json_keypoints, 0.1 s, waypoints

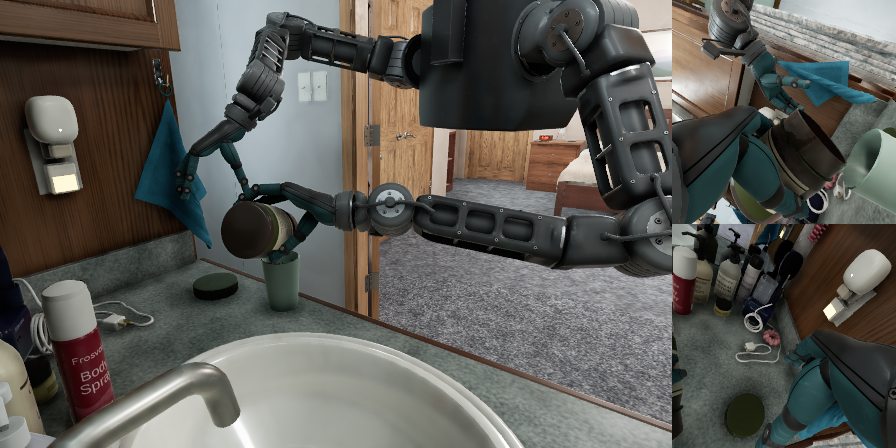R 578 -90 214, 0 0 -100, 99 -10 0, 96, tips 15 -12 123, 21 105 125, 4 106 125, -13 107 121. L 530 64 167, 79 -23 -56, -30 66 -69, 85, tips 15 0 125, 21 -102 125, 4 -98 126, -13 -99 122. Base. Camera 672 688 371, -39 -87 -29, -91 42 -2
{"right": {"points": [577.2, -90.4, 334.4, 519.9, -84.2, 214.2, 635.4, -95.8, 214.6], "thumb": [15.3, -12.1, 123.0], "index": [21.2, 104.9, 124.5], "middle": [3.5, 106.4, 125.5], "ring": [-12.9, 106.9, 121.5]}, "left": {"points": [434.7, 92.5, 234.5, 514.2, 98.9, 130.5, 545.6, 29.9, 203.5], "thumb": [15.2, 0.2, 124.9], "index": [20.7, -101.9, 125.1], "middle": [3.8, -98.1, 125.6], "ring": [-13.0, -99.3, 121.7]}, "base": [0.0, 0.0, 0.000]}

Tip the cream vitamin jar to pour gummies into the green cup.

{"right": {"points": [577.7, -90.4, 333.4, 520.4, -84.2, 213.2, 635.8, -95.8, 213.6], "thumb": [14.5, -11.8, 123.2], "index": [21.2, 106.0, 124.4], "middle": [3.6, 107.1, 125.3], "ring": [-12.7, 106.8, 122.2]}, "left": {"points": [443.2, 100.8, 234.4, 518.4, 95.8, 130.6, 549.5, 40.5, 195.5], "thumb": [15.6, -44.8, 119.9], "index": [21.1, -87.6, 128.1], "middle": [4.7, -84.8, 124.6], "ring": [-11.9, -92.5, 122.3]}, "base": [0.1, -0.2, -0.001]}
